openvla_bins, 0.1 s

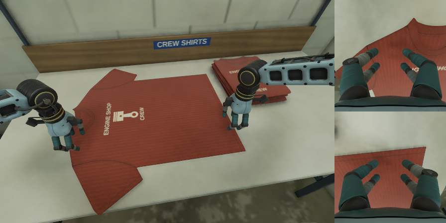R 253 36 644, 0 66 75, 6 75 -66, 49, tips 19 -33 131, 19 32 131, -19 32 131, -19 -32 131. L -334 102 587, 0 66 75, -7 -75 66, 49, tips 19 33 131, 19 -33 131, -19 -33 131, -19 33 131. Base. Head -9 49. Camera 575, 0 -66 -75

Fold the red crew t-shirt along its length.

128 130 130 128 125 125 112 128 128 128 128 128 128 128 128 128 128 128 128 128 130 129 127 126 124 113 128 128 128 128 128 128 128 128 128 128 128 128 128 128 128 128 128
